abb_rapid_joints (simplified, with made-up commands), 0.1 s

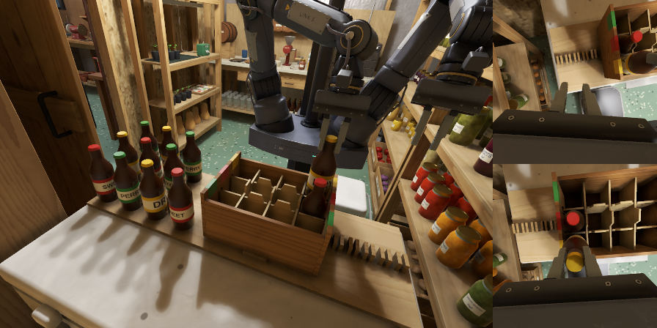R joints -27 42 27 86 -46 68 70, 450 83 254, 26 0 -97, -1 -100 0, 26. L joints -13 -2 -13 110 -17 53 -12, 422 269 295, 33 -10 -94, -27 -96 0, 23. Torso joints 582. Base. Camera 979 63 500, -80 -28 -53, -36 93 5
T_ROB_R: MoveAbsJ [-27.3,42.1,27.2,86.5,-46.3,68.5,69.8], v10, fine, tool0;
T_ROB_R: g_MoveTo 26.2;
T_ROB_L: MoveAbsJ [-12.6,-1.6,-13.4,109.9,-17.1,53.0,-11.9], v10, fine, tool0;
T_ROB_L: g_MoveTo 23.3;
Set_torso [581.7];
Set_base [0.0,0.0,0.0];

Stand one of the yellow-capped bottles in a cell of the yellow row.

T_ROB_R: MoveAbsJ [-26.0,45.2,26.6,90.0,-49.8,63.5,73.3], v300, fine, tool0;
T_ROB_R: g_MoveTo 1.4;
T_ROB_L: MoveAbsJ [-12.6,-1.6,-13.4,109.8,-17.1,53.0,-11.9], v10, fine, tool0;
Set_base [0.0,0.1,0.0];
